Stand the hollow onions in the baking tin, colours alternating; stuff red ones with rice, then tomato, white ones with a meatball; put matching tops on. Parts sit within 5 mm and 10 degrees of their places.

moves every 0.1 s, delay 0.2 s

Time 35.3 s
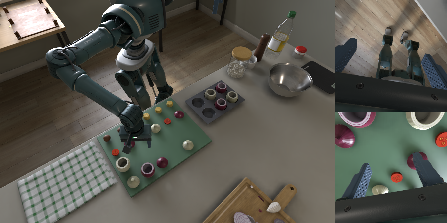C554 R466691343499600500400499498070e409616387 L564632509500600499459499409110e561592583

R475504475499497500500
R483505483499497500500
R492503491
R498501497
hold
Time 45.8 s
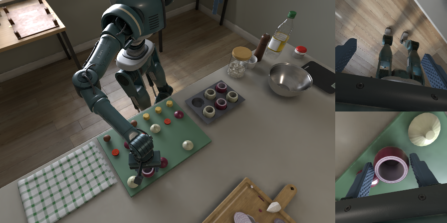C554 R476702324500600500400500494057e427632379 L564632509500600499459499409110e561592583

R500500500500500500497
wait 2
R501485502
R503471506
R511462518500501500500
R519465532500503501500
R526474542500504501500
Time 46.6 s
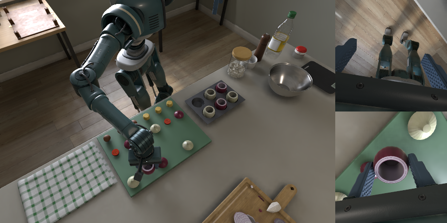C554 R477694326500600500400500494056e426631379 L564632508500600499459499409110e561592583

R528485546500504500500
R531494549501503500500
R531498549501503500500
R532500550500503500500
R532500550500504500500
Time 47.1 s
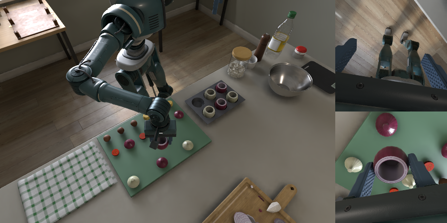C554 R493684348500600500400500500056e424628380 L564632509500600499459499409110e561592583

R531501549501504501500e523511495
R531501549501503500500e528512496
R531499548500503500500
R531501549500504500500
R532501549500504500500
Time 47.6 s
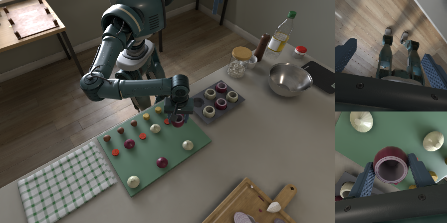C554 R510684373500600500400500506056e434634378 L564632508500600499459499409110e561592583

R532503549500503500500
R532506549500503500500
R530509547500504500500
R528515543500504500500
R524521537500503500500
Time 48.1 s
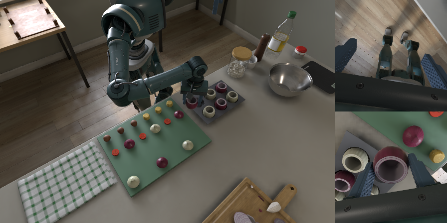C554 R528686399499600499401500513056e455644378 L564632509500600499459499409110e561592583

R517524525501503500500
R509521513501503499500
R503513504500502499500
R500505501500501500500
hold
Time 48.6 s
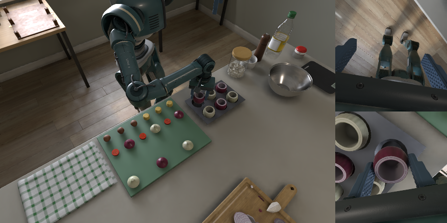C554 R538697413500600500402500519056e469652383 L564632508500600499459499409110e561592583

hold
R500508500
R500516500
R500518500
R501513500
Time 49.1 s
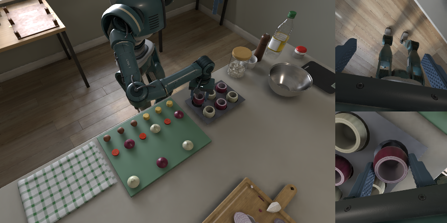C554 R538700413499600500402499519056e469652383 L564632509500600499459499409110e561592583

R500507500
R500502500500500500509
hold
hold
hold
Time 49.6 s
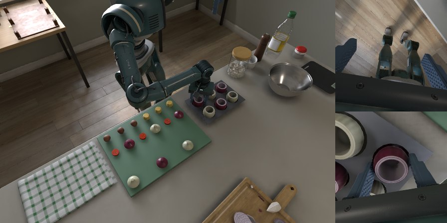C554 R538704413500600500402500519062e469654384 L564632509500600499459499409110e561592583

R500500500
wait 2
R499486500
R494472500
R478469498500497500500
R459478496500493500474
R447489495500491500500
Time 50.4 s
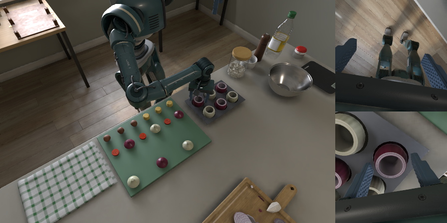C554 R537699413500600500402500519065e469652383 L564632508500600499459499409110e561592583

R443497495500491500500
R445504496500491501500
R451509497501491501500
R465515498501491501500
R480517499500492500500
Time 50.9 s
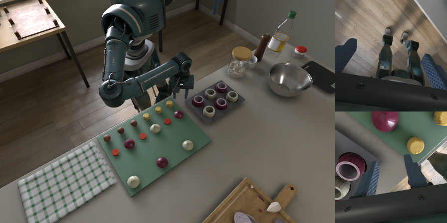C554 R512693411500600499400500505039e445643378 L564632508500600499459499409110e561592583

R492511499500495500500
R498504500
hold
hold
R501505500
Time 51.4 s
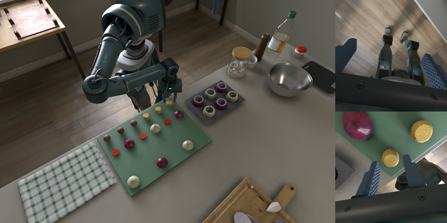C554 R501699411500600500400500494039e434639378 L564632509500600499459499409110e561592583

R501510501
R501514501
R501513501
R500508500
R500503500
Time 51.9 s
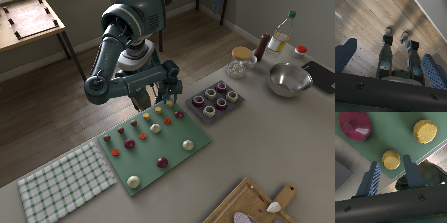C554 R502702411500600500400500494039e434640378 L564632509500600499459499409110e561592583

hold
R500500500500500500494
hold
hold
hold
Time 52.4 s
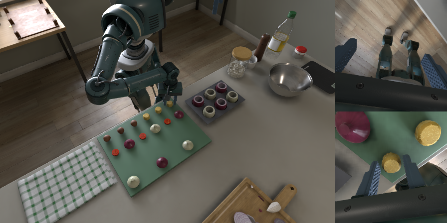C554 R502704411500600500400500494038e435641378 L564632509500600499459499409110e561592583

hold
hold
R500500500500500500497
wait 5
R503487501
R508473503
R521467509500502500500
R534471515500504500500
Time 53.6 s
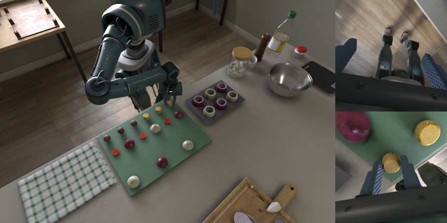C554 R502703411500600500400500494031e435641378 L564632508500600499459499409110e561592583

R545478520500504500500
R550486522499505500500e564517510
R551493523499505500500e562508513
R551497523500505500500e557501515
R552499523500505500500e554494517
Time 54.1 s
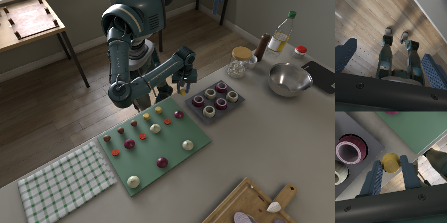C554 R521689419500600500400500500031e458648379 L564632508500600499459499409110e561592583

R552500522500505500500e551491520
R554501520500505499500e547494524
R554502518500505499500
R552503515500505499500
R548505512500505499500
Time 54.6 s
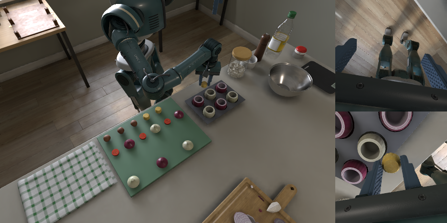C554 R548689430499600500400499509031e487646389 L564632509501600499459499409110e561592583

R536508508501505499500
R524510505500505499500
R512508501
R504503500500501499500
hold
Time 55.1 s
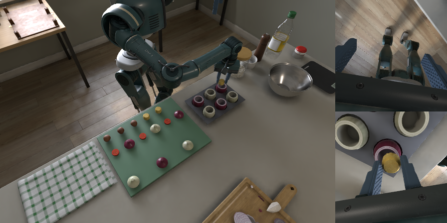C554 R570692435499600500402499518031e503645402 L564632509500600499459499409110e561592583

hold
R500507500
R501513500
R501515500
R501510500
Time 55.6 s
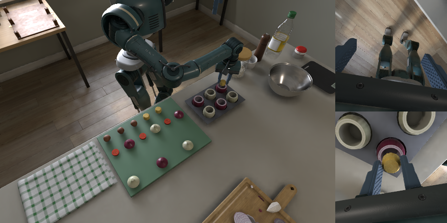C554 R571693435500600500402500519031e504646402 L564632509500600499459499409110e561592583

R500506500
R500502500500500500508
hold
hold
hold
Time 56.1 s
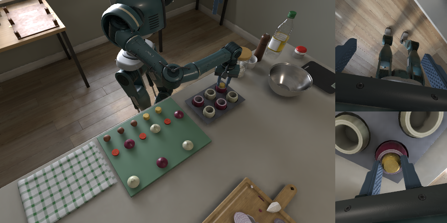C554 R571698435500600500402500519036e503648403 L564632509500600499459499409110e561592583

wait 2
R492492497
R483486493
R468487485500498500500
R455494480500496500500
R447499477500496500500
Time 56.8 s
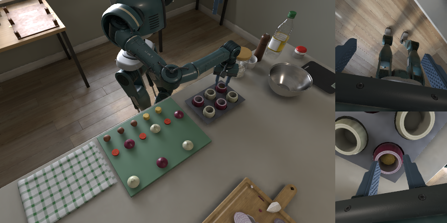C554 R568695434500600500402500519039e501647400 L564632509500600499459499409110e561592583

R446500477501496501500
R447500477501496501500
R447500477500495501500
R447501478500495501500
R447501478500496501500
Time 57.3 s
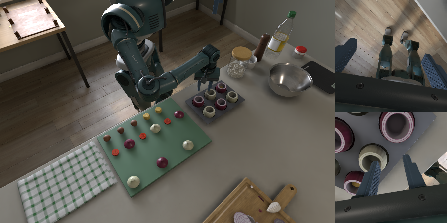C554 R542693423501600500401501512039e478647384 L564632509500600499459499409110e561592583

R447501477500496501500
R447502477501495501500
R447502477501495500500
R448503478500496500500
R451506479500496500500
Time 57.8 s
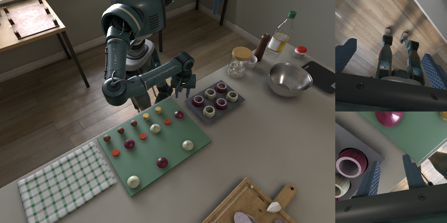C554 R514694412500600500400500504039e447640377 L564632508500600499459499409110e561592583

R456508482500496501500
R467510486500496501500
R479511491500496500500
R491508496
R497503498
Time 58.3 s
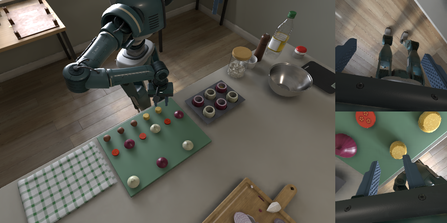C554 R490697402500600500400500496039e419626382 L564632509500600499459499409110e561592583

hold
hold
R500507499
R501514499
R500515499
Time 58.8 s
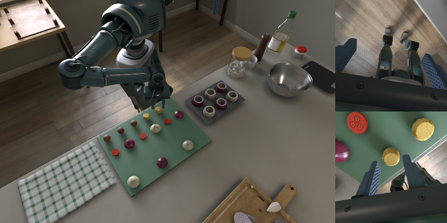C554 R487699401500600500400500493039e417624383 L564632509500600499459499409110e561592583

R500511500
R500506500
hold
hold
R500499500501500500494
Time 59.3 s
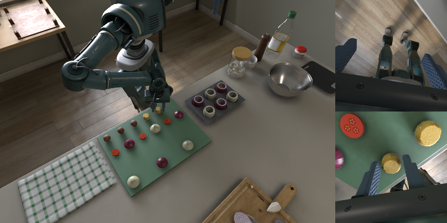C554 R487705401500600500400500494039e418625382 L564632509500600499459499409110e561592583

hold
R500500500500500500500
hold
hold
R500500500
hold
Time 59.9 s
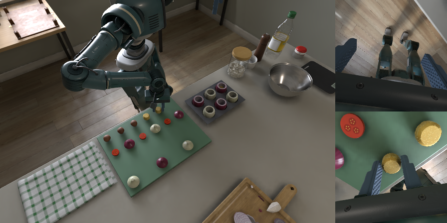C554 R487704401500600500400500493033e418625382 L564632509500600499459499409110e561592583

hold
R500500500500500500497
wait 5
R502488500
R507476500
R520469502500501500500
R534471504500503501500
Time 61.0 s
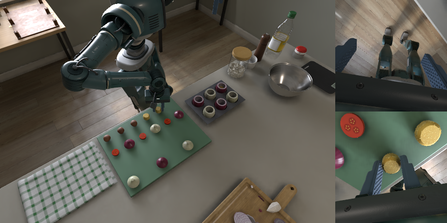C554 R488703401500600500400500493031e418625382 L564632508500600499459499409110e561592583

R545478505500504501500
R550485505500505500500
R552491505499505500500e557524495
R553495505499504500500e557519499
R553498506499504500500e555515503
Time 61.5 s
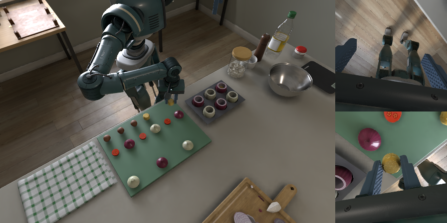C554 R506690402500600501400500499031e435635378 L564632508500600499459499409110e561592583

R552499506500504499500
R553500506500504499500
R553500506500505499500
R554501506499505500500
R552502505499504500500
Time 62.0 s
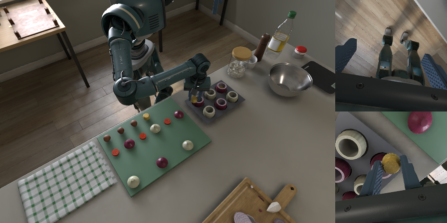C554 R533689405499600501400499507031e463643379 L564632508501600499459499409110e561592583

R549504505500504499500
R544505504500505499500
R533507503500505499500
R522509502500504499500
R510507500
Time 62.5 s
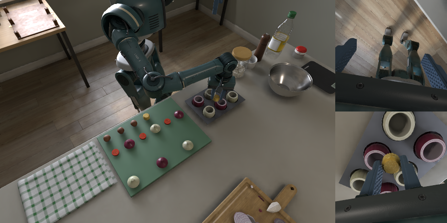C554 R559691407499600500401499516031e488644389 L564632508501600499459499409110e561592583

hold
hold
hold
R500507499
R501513499
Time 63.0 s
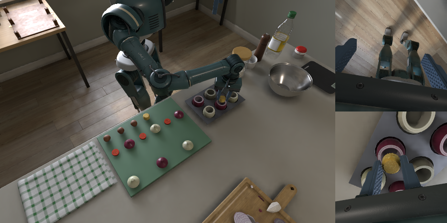C554 R565693407499600500402499519031e492645392 L564632508500600499459499409110e561592583

R501514499
R501509500
R500504500
R500501500500500500508
R500500500
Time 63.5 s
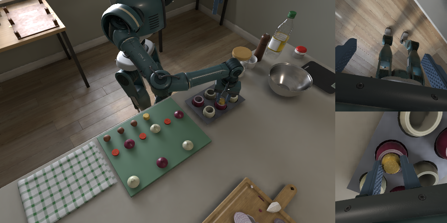C554 R565698407499600500402499519031e492646392 L564632508500600499459499409110e561592583

hold
hold
hold
hold
R493493499
R485486497
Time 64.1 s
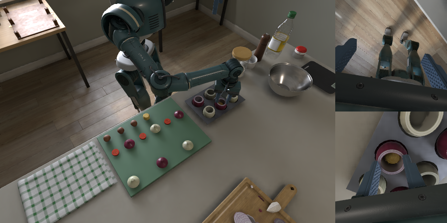C554 R565698407499600500402499519039e492647392 L564632509500600499459499409110e561592583

R470487493500499500500
R456494491500497500500
R447499489500496500500
R446500490500496500500
R447500490500496501500
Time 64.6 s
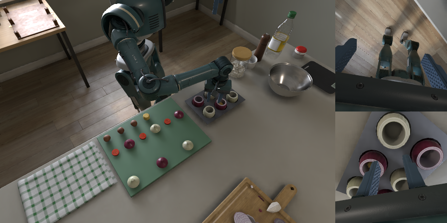C554 R551694405500600500401500517039e482645386 L564632509500600499459499409110e561592583

R447500490500496501500
R447501490501496501500
R447501490501496501500
R447501490500496500500
R448501490500496500500
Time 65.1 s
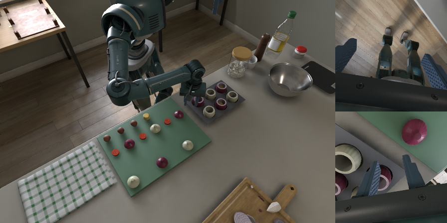C554 R523693400500600500400500510039e454642378 L564632508500600499459499409110e561592583

R448501490500496501500
R448501490501496501500
R448503490501497500500
R449504490501497500500
R452505491500496500500
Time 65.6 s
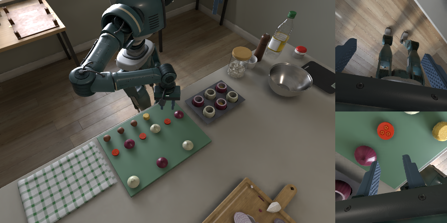C554 R496694395500600500400500502039e425630379 L564632508500600499459499409110e561592583

R459507492500496500500e465473522
R469510494500496500500
R481511496500497500500
R491507498500498501500
R497503499
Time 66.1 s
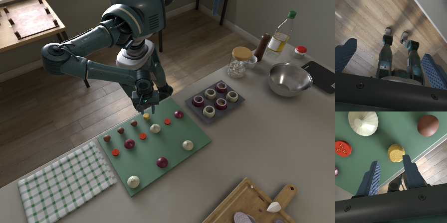C554 R474697392501600500400501495039e405614391 L564632509500600499459499409110e561592583

hold
hold
R500507499
R500513499
R500514499
R500511500
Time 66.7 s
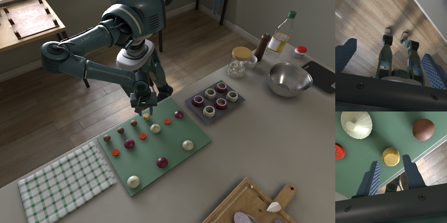C554 R473700391500600500400500493039e404613391 L564632509500600499459499409110e561592583

R500506500
hold
hold
R500500500500500500495
hold
hold
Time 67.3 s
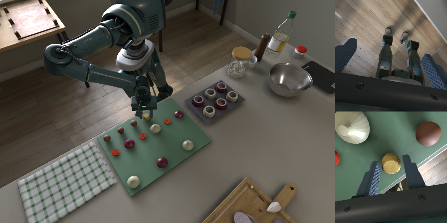C554 R473704391500600500400500494039e406614390 L564632509500600499459499409110e561592583

hold
hold
hold
R500500500500500500497
hold
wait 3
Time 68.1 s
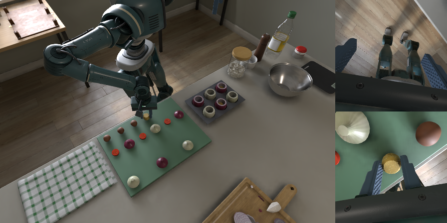C554 R473704391500600500400500494031e406614390 L564632509500600499459499409110e561592583

hold
R503488501
R507476503
R520471508500502500500
R533474512500504500500
R544481515500505500500
R548488516500505500500
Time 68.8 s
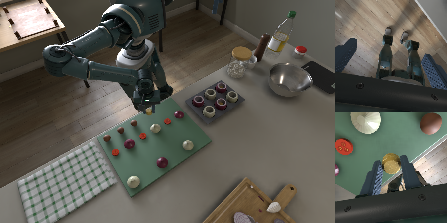C554 R478695393500600500400500496031e406615389 L564632509501600499459499409110e561592583

R550494518500505500500
R550497518500505500500
R550499518499505500500e558531490
R549499517499504500500
R550499518500504500500
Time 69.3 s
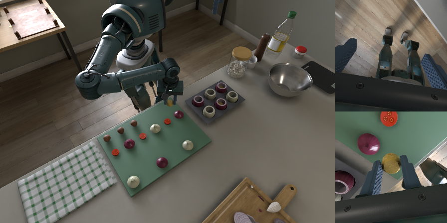C554 R504690402500600500400500505031e430633378 L564632508501600499459499409110e561592583

R550500518500505500500
R547501517500505499500
R542502515500505499500
R531504511500505499500
R521505508500505500500
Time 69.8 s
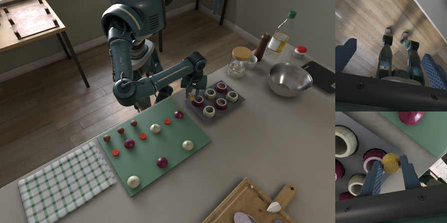C554 R530691410500600500401500514031e460644379 L564632508500600499459499409110e561592583

R510504504
hold
hold
hold
R501507499
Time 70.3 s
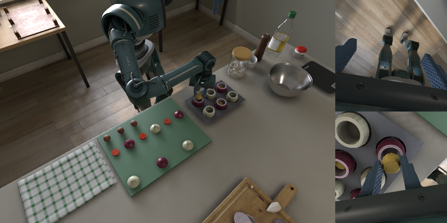C554 R538692413499600500402499520031e470647382 L564632508500600499459499409110e561592583

R501513499
R501514499
R500510500
hold
R500502500500500500508
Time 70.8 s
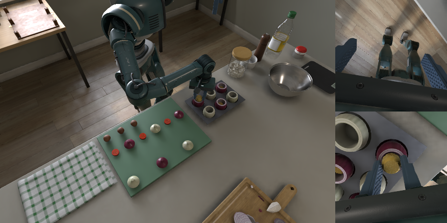C554 R538697412500600500402500519031e470648382 L564632508500600499459499409110e561592583

hold
hold
hold
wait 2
R493493495
R484487489
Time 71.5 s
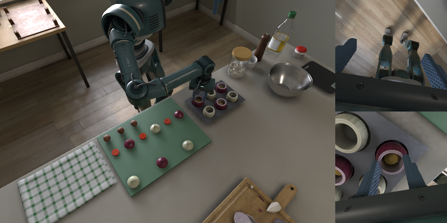C554 R538698412500600500402500519039e469649382 L564632509500600499459499409110e561592583

R472488479500497499500
R463493473500494500500
R458497470500493500500
R458499470500493500500
R457501469500493500500
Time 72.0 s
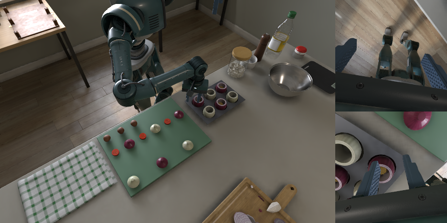C554 R527694405500600500401500515039e457644378 L564632509500600499459499409110e561592583

R458503470500493500500
R461508472500493500500
R467512476500493500500
R478515483500493501500
R488516491500494501500
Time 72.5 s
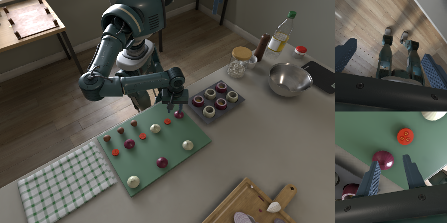C554 R505695390501600500400501502039e430633378 L564632508500600499459499409110e561592583

R496511497500496500500
R499504499
hold
hold
R500508500
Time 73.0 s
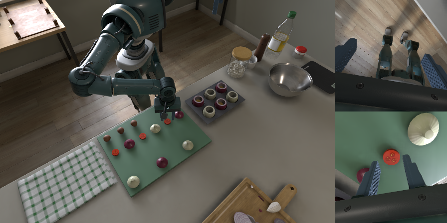C554 R498701385500600500400500493039e424630380 L564632509500600499459499409110e561592583

R500515500
R500516500
R500512500
R500507500
hold
